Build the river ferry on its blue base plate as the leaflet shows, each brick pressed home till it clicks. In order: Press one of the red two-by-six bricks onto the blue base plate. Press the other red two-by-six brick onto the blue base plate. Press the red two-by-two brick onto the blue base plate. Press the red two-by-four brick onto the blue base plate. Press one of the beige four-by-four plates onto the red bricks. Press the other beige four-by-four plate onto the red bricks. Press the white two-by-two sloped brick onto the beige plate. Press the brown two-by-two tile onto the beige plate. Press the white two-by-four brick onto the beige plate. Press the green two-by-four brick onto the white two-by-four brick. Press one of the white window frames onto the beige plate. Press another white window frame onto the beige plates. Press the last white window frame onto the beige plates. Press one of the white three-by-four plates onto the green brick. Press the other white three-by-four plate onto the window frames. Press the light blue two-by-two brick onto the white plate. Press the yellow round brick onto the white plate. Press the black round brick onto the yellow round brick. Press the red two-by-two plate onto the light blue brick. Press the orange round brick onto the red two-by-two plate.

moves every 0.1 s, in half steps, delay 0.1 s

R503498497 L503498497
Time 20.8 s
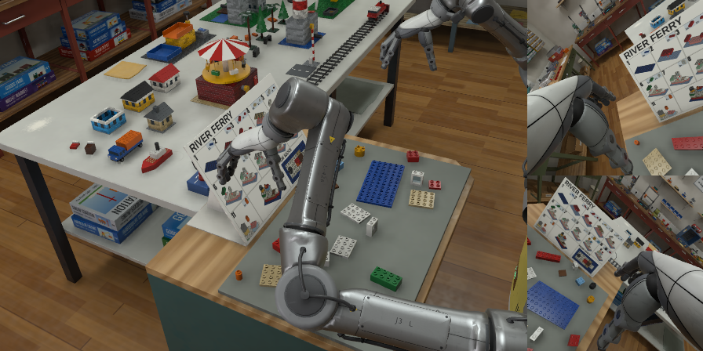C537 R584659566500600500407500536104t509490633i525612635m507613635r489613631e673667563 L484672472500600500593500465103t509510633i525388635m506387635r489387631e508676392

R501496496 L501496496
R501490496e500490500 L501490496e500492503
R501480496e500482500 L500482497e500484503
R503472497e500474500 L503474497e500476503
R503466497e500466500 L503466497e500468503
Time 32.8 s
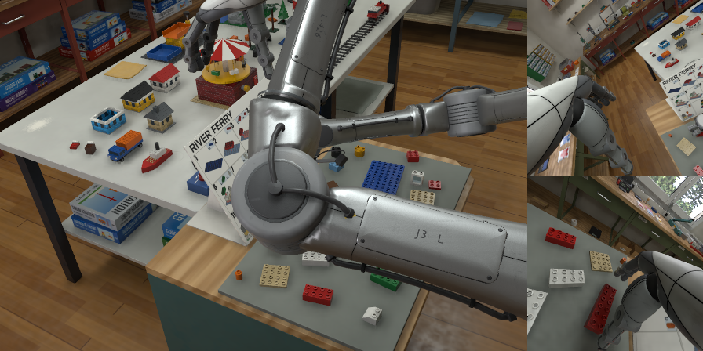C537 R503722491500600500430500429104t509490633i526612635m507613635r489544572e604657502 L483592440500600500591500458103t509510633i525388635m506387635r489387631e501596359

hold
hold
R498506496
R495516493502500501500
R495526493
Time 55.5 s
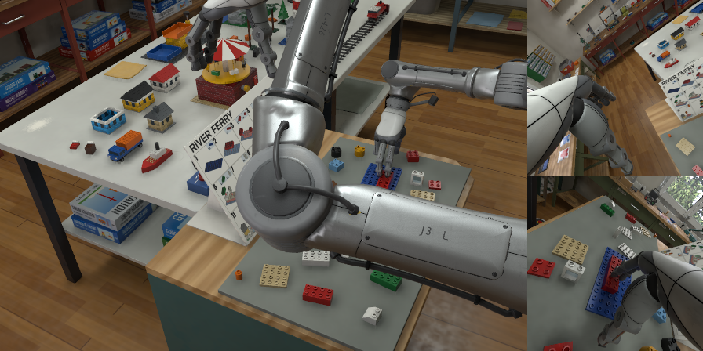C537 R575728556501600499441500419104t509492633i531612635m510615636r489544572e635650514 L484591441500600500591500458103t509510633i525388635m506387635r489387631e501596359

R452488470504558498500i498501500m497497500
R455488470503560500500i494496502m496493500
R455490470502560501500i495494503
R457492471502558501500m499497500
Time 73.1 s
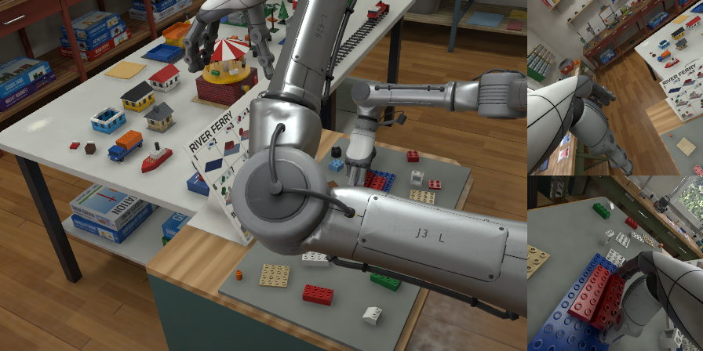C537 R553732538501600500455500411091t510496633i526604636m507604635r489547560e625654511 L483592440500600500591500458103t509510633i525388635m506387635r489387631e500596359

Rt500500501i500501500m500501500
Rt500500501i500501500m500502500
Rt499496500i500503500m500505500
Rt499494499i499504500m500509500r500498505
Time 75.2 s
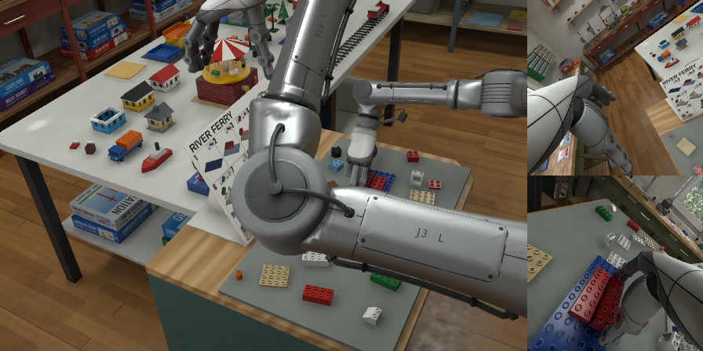C537 R554730538500600500458500409099t509495634i526610636m507611635r489543571e627653512 L483592440500600500591500458103t509510633i525388635m506387635r489387631e500596359

Rt500499500i500501500m500489500
Rt500508501i500498501m500498500r500500499
Rt500517502i499493502m500494501r500500497
Rt501528501i499489502m500493500
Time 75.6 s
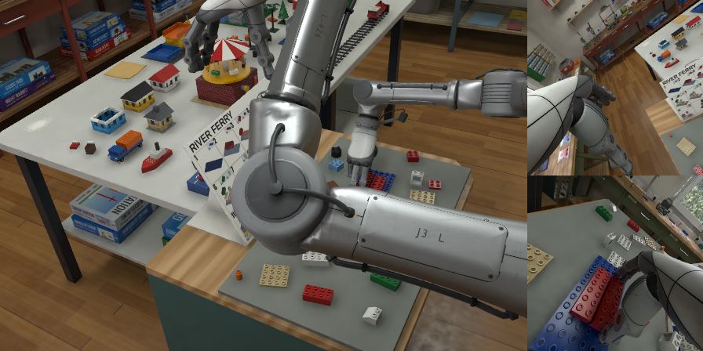C537 R554730538500600500458500409094t510495633i526607636m507604635r489543571e627653512 L483592440500600500591500458103t509510633i525388635m506387635r489387631e500596359

Rt501524501m500490500r500500497
Rt501523501i499489502m500488500r500500497
Rt500522501r500500497
Rt500522501r500500497
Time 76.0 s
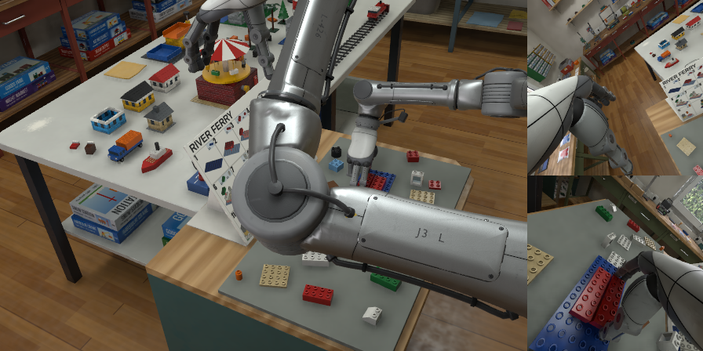C537 R554730538500600500458500409090t510500634i526606636m507606636r489543567e627653512 L483592440500600500591500458103t509510633i525388635m506387635r489387631e500596359

Rt500522501r500501497
Rt500523500r500501497
Rt500523500r500501497
Rt500523500r500501498
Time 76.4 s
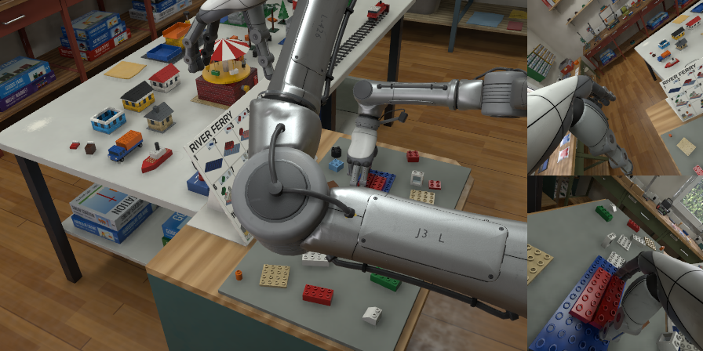C537 R554730538500600500458500409090t510499634i526606636m507606636r489544563e627653512 L483592440500600500591500458103t509510633i525388635m506387635r489387631e500596359

R501494496t500522501r500501498
R501490496t500522501r500502499
R499486494503500500500t500522501
R497484495507500498500t500523501
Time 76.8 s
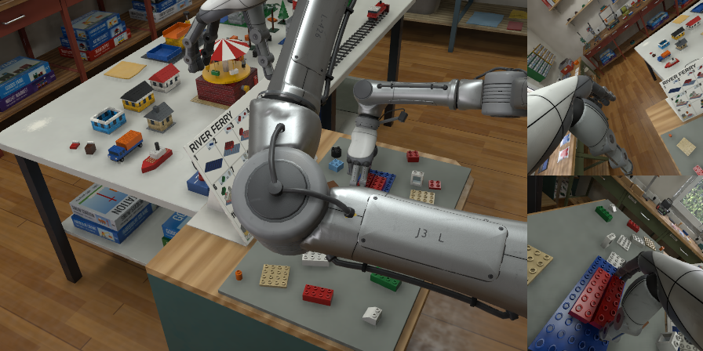C537 R554730538500600500458500409090t510499634i526606636m507606636r489546561e627653512 L483592440500600500591500458103t509510633i525388635m506387635r489387631e500596359

R497486495t500523500i500489501
Rt500523500
Rt500523500
R502498497t500523501
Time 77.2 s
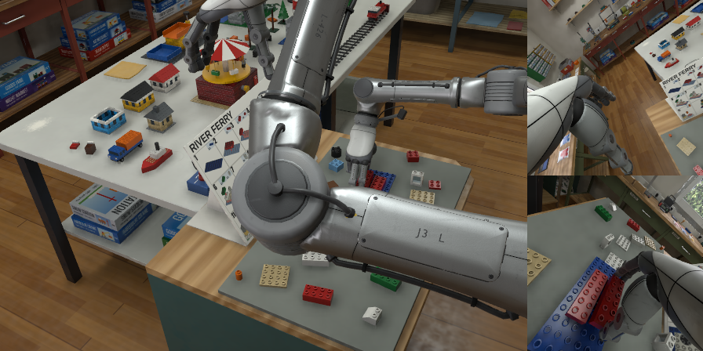C537 R553728537501600503458504410090t510499634i526606636m507606636r489547560e629653512 L483592440500600500591500458103t509510633i525388635m506387635r489387631e500596359

Rt500523501
Rt500523501
Rt500523501m499489500
R502496497t500523501
Rt500523501
Rt500523501
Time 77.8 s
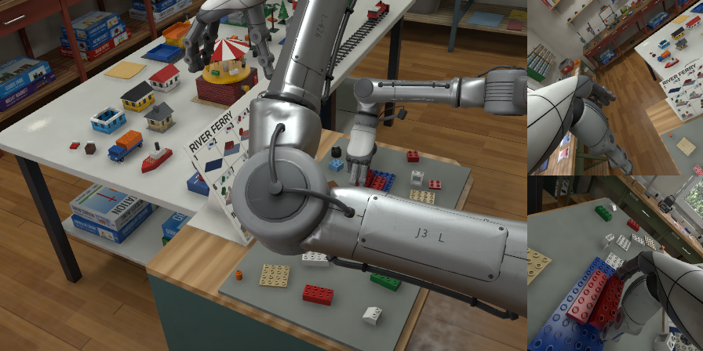C537 R554728538501600503458504410090t510499634i526606636m507606636r489547560e629653512 L483592440500600500591500458103t509510633i525388635m506387635r489387631e500596359

Rt500523501
Rt500523500
R502500497t500523500
R505504497503502500500t500523500i499489502
R508506496t500523501
R507502495502502501500t500522501
R504500495t500522501
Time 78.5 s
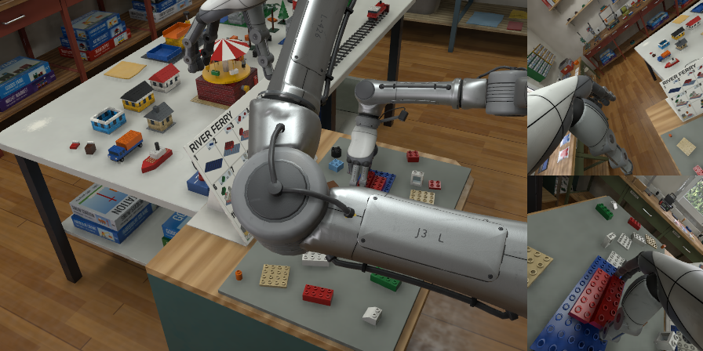C537 R554729538502600504457505410090t510499634i526606636m507606636r489547560e630653512 L483592440500600500591500458103t509510633i525388635m506387635r489387631e500596359

R504502495t500523501
R504504498t501523501
R504502501t501523501
R504500501499500502500t500523501
